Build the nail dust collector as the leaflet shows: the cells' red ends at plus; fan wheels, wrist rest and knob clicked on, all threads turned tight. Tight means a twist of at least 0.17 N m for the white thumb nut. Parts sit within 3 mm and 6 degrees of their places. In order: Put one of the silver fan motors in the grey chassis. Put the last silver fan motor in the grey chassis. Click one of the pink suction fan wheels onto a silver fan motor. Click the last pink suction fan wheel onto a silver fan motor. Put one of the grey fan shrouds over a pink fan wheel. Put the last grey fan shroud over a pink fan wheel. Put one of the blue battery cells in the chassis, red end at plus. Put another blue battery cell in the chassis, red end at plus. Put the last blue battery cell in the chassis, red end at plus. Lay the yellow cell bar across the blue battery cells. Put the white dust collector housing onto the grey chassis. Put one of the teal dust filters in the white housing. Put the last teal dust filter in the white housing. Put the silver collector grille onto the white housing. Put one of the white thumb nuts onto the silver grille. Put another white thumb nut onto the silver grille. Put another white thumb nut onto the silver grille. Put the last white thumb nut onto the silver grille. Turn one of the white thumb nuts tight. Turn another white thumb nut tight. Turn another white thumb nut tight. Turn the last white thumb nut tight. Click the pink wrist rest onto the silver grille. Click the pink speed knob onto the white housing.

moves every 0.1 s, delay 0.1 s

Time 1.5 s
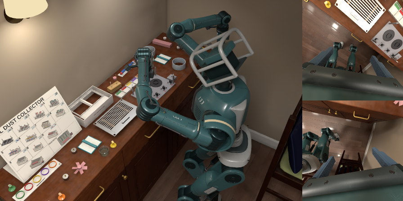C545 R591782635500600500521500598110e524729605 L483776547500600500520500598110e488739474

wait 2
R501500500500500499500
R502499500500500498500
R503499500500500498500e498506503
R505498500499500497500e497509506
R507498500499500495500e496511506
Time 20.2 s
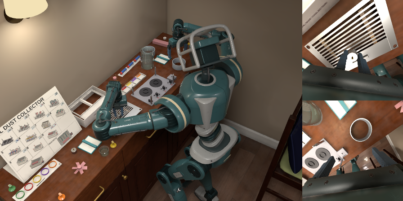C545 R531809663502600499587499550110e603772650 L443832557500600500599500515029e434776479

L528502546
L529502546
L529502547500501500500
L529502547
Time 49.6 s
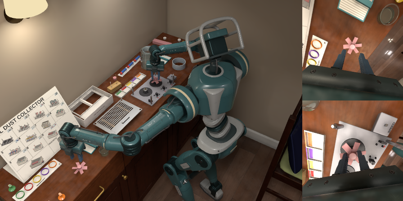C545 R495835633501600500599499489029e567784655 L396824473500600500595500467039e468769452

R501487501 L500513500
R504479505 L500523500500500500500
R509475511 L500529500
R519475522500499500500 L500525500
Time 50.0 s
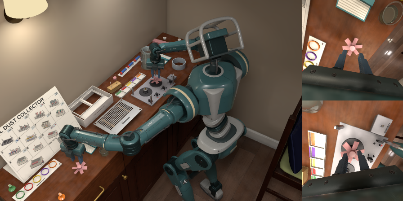C545 R496830634501600500599499489029e568782656 L396830473500600500595500468035e468769452

R528480532 L500517500
R533486538500499500500 L500508500
R534490540 L500502500
R534493540500499499500
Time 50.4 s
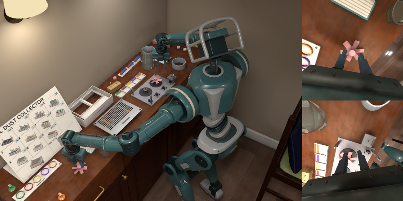C545 R507821646501600500600499491029e580778661 L396838473500600500595500467035e467769453

R535495540500498499500
R535496540
R535496540500499500500
R533496537500499500500
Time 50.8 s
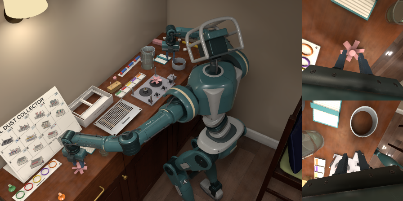C545 R522818664501600500600499493029e596776665 L396838473500600500595500467035e467769453

R528497532
R520498524
R512499515500499500500
R506499507
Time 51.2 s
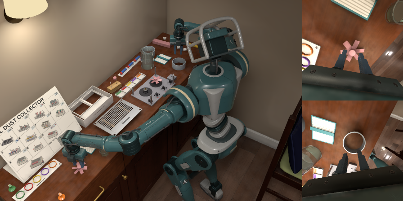C545 R534817678501600499600499494029e607775665 L396838473500600500595500467035e467769453

hold
hold
hold
hold
hold
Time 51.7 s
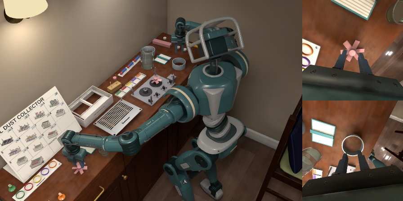C545 R535817679501600499600499495029e608775665 L396838473500600500595500467035e467769453

hold
R499500499
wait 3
L500504500
L500507500
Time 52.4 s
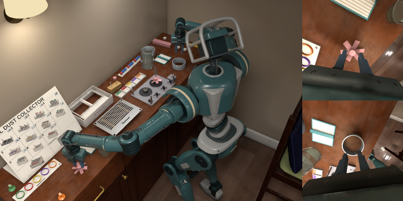C545 R535817679501600499600499495029e608775665 L396838473500600500595500467035e467769453

L500509500
L500509500
L499506500
hold
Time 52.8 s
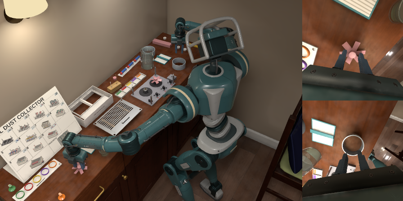C545 R535817679501600499600499495029e608775665 L395842473500600500595500467035e467770454

hold
L501500500500500500465
hold
L500500500
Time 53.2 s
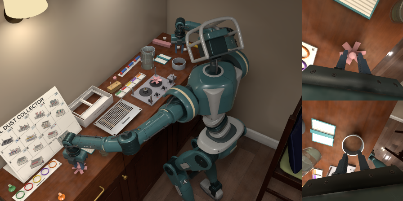C545 R535817679501600499600499494029e608775665 L396842473500600500595500467025e467770454

hold
hold
hold
L500494500
L500487501
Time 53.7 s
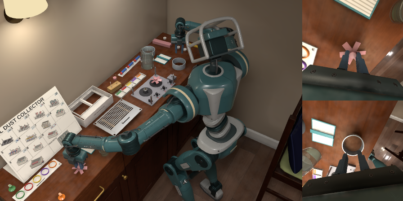C545 R535817679501600499600499494029e608775665 L395842473500600500595500467021e467770454

L502481503
L505479508500501500500
L511483520500504500500
L518488532500506500500e506501494
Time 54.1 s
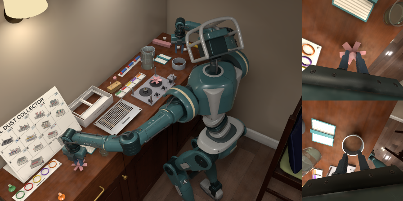C545 R535817679501600499600499494029e608775665 L396835475500600500594500467021e468769452

L524491540500507500500e505501494
L526493544500508500500e501500498
L527496546500508499500e497500502
L527498547501508499500e495502504
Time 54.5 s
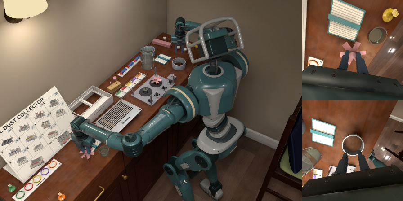C545 R535816679501600499600499494029e608775665 L406830491499600500590501457021e470769450

L527497546501508499500
L527498546500508499500
L527499546500508500500
L527499546500508500500
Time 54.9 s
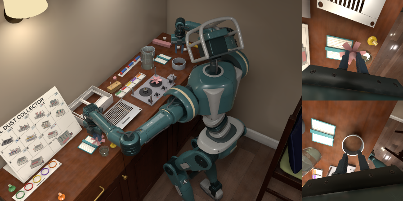C545 R535817679501600499600499494029e608775665 L418829511500600500585500447021e467769453

L527499546500507499500
L527499547500508499500
L527500546501508500500
L527500546501508500500e480503529
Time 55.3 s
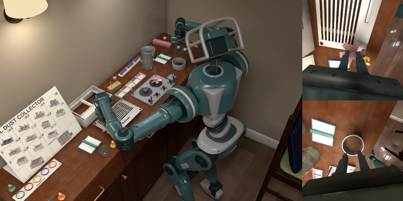C545 R535817679501600499600499494029e608775665 L430829531500600500578500437021e460771462

L527500546500508500500e480502533
L526499546500508500500
L527500546500508500500
L527500546500508500500
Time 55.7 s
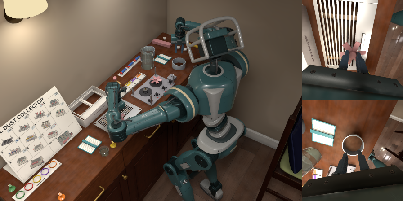C545 R535817679501600499600499494029e608775665 L442829551500600500570500428021e451773476

L527500546500508499500
L527500546500508499500e489501546
L526500545501508500500
L526499546501508500500
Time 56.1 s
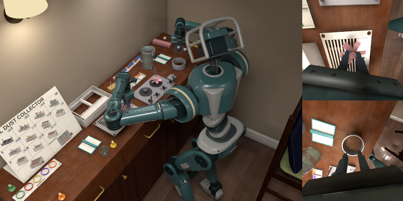C545 R535817679501600499600499494029e608775665 L456829574501600500559500420021e445775501

L527500547500508500500
L527501547500508500500
L527500546501508500500
L526500545501507500500
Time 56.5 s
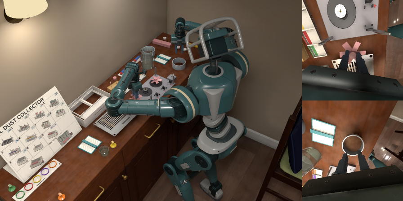C545 R535817679501600499600499494029e608775665 L468829594501600500549499413021e446777524

L524500542501507500500
L522500537500506500500e514498539
L515501526500504501500e511496527
L508502514501503501500
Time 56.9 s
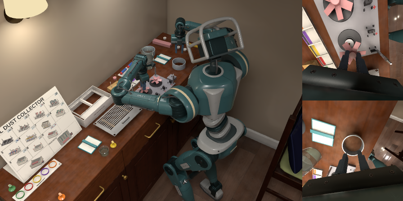C545 R535817679501600499600499494029e608775665 L477829610501600500541499409021e451777539

L503502506
R500500500
L500500500
hold
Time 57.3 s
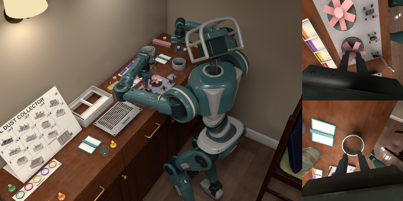C545 R535817679501600499600499495029e608775665 L480829614500600500539500408021e453776543

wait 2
L499502500
L499504500499500499500
L499505500
L500505500500500500500
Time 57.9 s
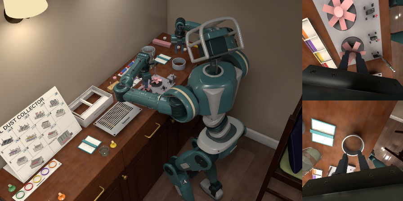C545 R535817679501600499600499494029e608775665 L479830614501600500539499408021e453777543

L500505500
L500506500
L500506500
L500506500
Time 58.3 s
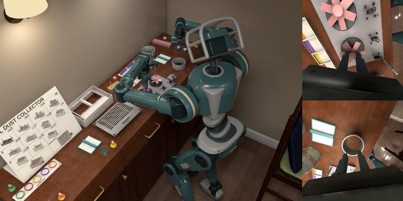C545 R535817679501600499600499494029e608775665 L479833614501600500539500408021e453778543

hold
hold
hold
L500506500
L500510499
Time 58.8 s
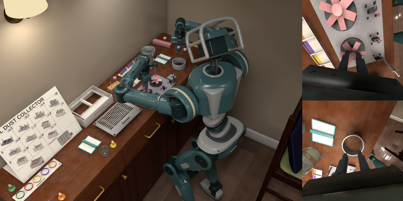C545 R535817679501600499600499494029e608775665 L479834614501600500539500408021e453778542

L500513499
L500517499
hold
hold
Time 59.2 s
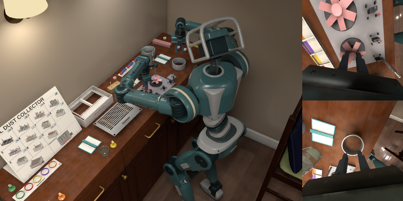C545 R535816679501600499600499495029e608775665 L479834614500600501539501408021e453779542

L500511499
L500507499
L500504499
L500501500
L500500500
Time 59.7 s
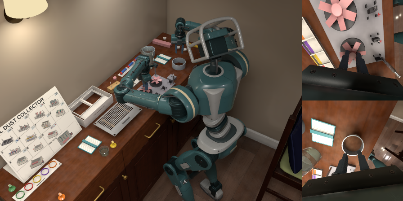C545 R535817679501600499600499494029e608775665 L479834614501600500539500408021e453779542

hold
hold
L500500499500500500510
L500500499500500500508
hold
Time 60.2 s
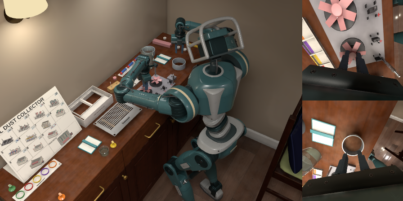C545 R535817679501600499600499494029e608775665 L479834614501600500539500408021e453779542

hold
hold
hold
R500507500500500500540 L500494501
R500516500501500500540 L499487500500499500500
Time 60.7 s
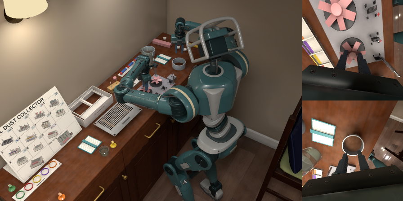C545 R535817679501600499600499494029e608775665 L479834613501600500539500408029e453779542

R501528500501500499540 L495481496500496500500
R500534500500500500540 L490478490500492500500
R500530500500500500540 L479481480500484500500
R501520501500500500540 L469486471500475500500e487492467
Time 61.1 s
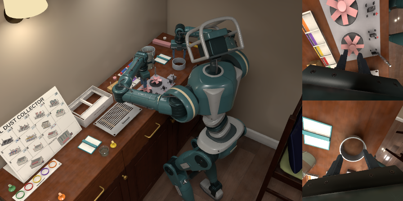C545 R535829679502600499600498495064e608779665 L476825611501600500547500412029e451776540

R500509500500500500539 L463492466500471500500e487493461
R500503500 L461496464500469500500
L460500463500469499500
L461501464500469500500
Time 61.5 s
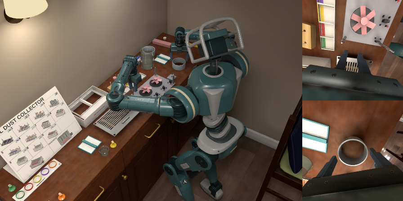C545 R535833679502600499600498495100e609781665 L459822596501600501581500441029e446773523

L461503463499469500500
L461503464499469500500
L460502464500469500500e501496466
L461502465500470500500
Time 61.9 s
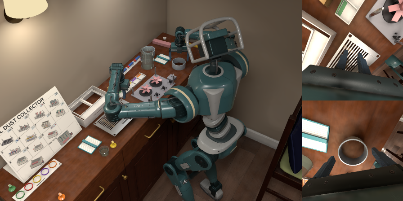C545 R535833679501600499600498495108e609781665 L442823580501600501599500484029e444774506

L464502467500472500500
L468503471499475500500
L477502479499482500500
L486501487500489500500
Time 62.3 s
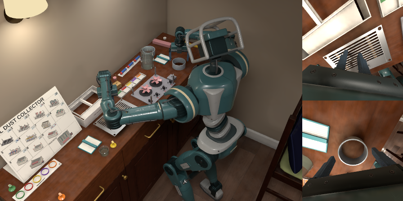C545 R535833679502600499600498495108e609781665 L427824566501600500597499525029e446773494

L493500494500495501500
hold
hold
R500504499
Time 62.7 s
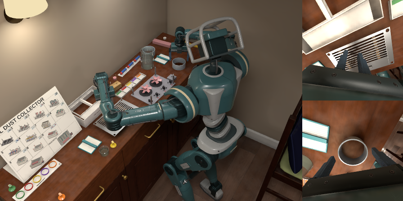C545 R535833679502600499600498495108e609781665 L424824564500600501595500531029e446774491

R500508499
R500512499
R500515500
R500514500
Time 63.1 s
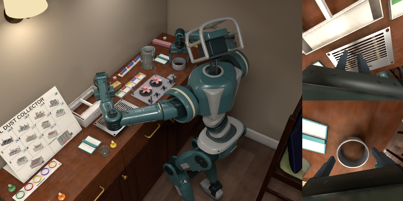C545 R535837679502600499600498495108e609782665 L424824564500600500595500531029e446774491

R500510500
R500505500
hold
hold
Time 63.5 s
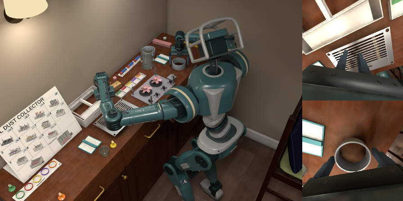C545 R535840679502600499600498495108e609784664 L424824564500600500595500531029e446774491

R500500499500500500460
R500500499500500500460
R500500500500500500460
R500500501500500500460
R500500500500500500490
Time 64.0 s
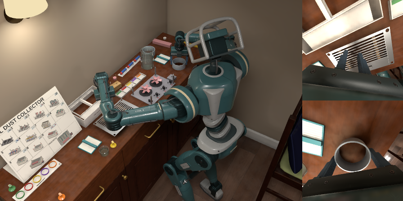C545 R535840679502600499600498495091e609784664 L424824564500600500595500531029e446774492

R500500500500500500490
R500500500500500500490
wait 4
R500494500
R499486499
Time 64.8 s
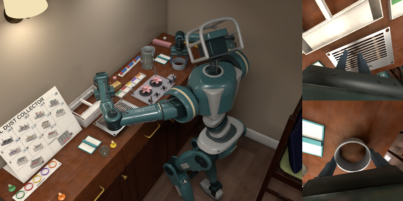C545 R535840679502600499600498495090e609784664 L424824564500600500595500531029e446774491

R497478497
R493474492
R484474481500501500500
R475475472e478490501
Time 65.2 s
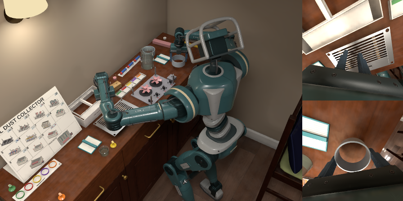C545 R534832677501600499600499495090e608781665 L424824564500600500595500531029e446774492

R469477465500501500500e470491500
R467479462e467491499
R466481461500501500500e462494496
R466482462500502500500e463493494
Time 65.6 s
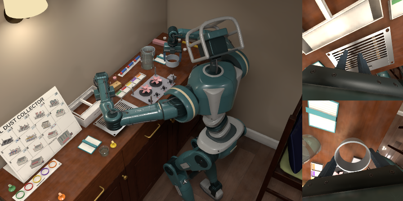C545 R521822663501600500600499493090e596777665 L424825564500600500595500531029e446774492

R465486460499502500500
R465490460
R466496461500501500500
R469505464
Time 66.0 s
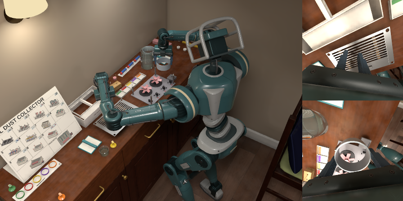C545 R504815644502600500600498491090e574774660 L424824564500600500595500531029e446773492

R476516473500501501500
R484525482
R492524491
R497518497500500500500
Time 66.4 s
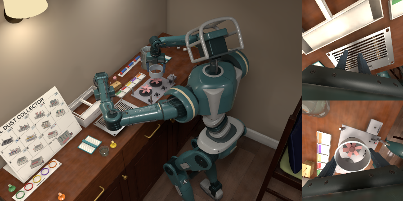C545 R496821634502600500599498489090e567777656 L424824564500600500595500531029e446773492

R500509500
hold
hold
hold
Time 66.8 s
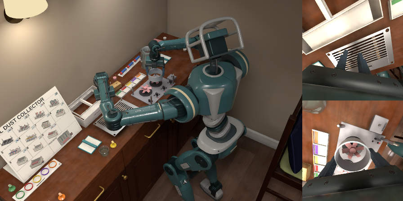C545 R495826633502600500599498489090e566779655 L424824564500600500595500531029e446773492

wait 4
R501502501
R501505501
R500508500
R500510500
R500513500
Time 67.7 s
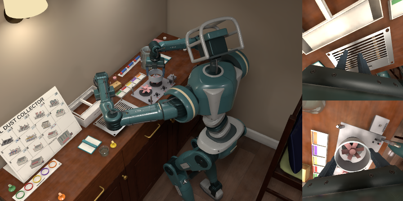C545 R495828633501600500599499489090e567780655 L424824564500600500595500531029e446773491

R500515500
R500515500
R500514500
R500511500
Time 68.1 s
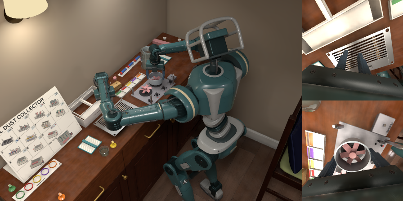C545 R495834633502600500599498489090e567783655 L424824564500600500595500531029e446773491

R500508500
R500505500
R501503500
R500502500
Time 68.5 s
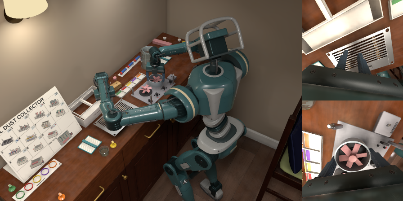C545 R495838633501600500599499489090e567785655 L424824564500600500595500531029e446773491

hold
hold
R500501500500501500511
hold
hold
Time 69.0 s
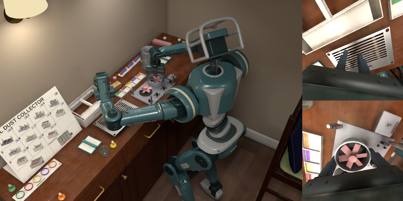C545 R495838633501600500599499489091e567785655 L424824564500600500595500531029e446773491

hold
R500500500
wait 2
R500494500 L500496500
R500486500 L500493500
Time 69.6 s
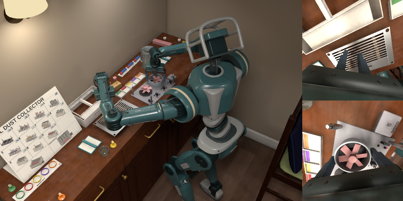C545 R495838633501600500599499489101e567785655 L424824564500600500595500531029e446773491

R502473501 L500491500
R505464502500500500507 L500492500
R515463505 L501494500
R526469508500501500500 L501498500
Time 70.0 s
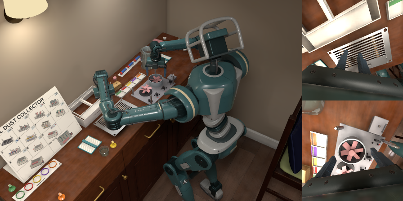C545 R497826634501600500599499488106e568780656 L424821564500600501595500531029e446772492

R538479512
R546488515500502499500
R550496516500502499500
R552501516500502499500
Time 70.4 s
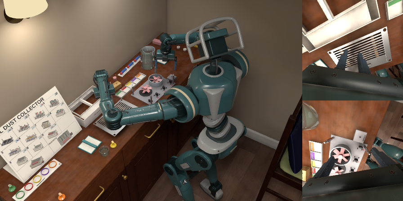C545 R514818639501600501599499486108e582776662 L424820564500600501595500531029e446772492

R552505517499502500500
R551507517499502500500
R551509516500502499500
R551510516500502499500
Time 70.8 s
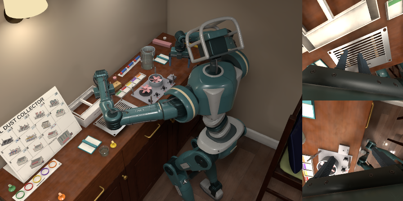C545 R537820646501600500599499483108e606777665 L424820564500600501595500531029e446772492

R551509517500502500500
R550508516500502500500
R547508515500502499500
R541507513
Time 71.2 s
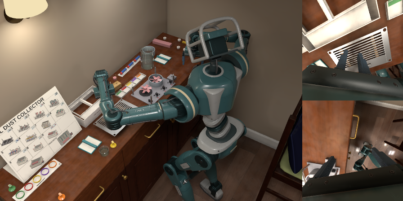C545 R559824653501600500598499480108e631777661 L424820564500600501595500531029e446772492

R530505510
R519503506500501500500
R508502503
hold
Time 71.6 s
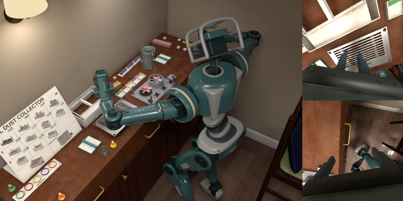C545 R570826657501600499598499479108e645774654 L424820564500600501595500531029e446772492

hold
hold
B500500502
B499497508
B498494518
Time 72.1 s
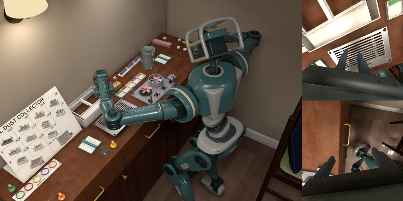C545 R570826657501600499598499479108e645774654 L424820564500600500595500531029e446772491

B497490528
B497487537
B496484545
B496481553
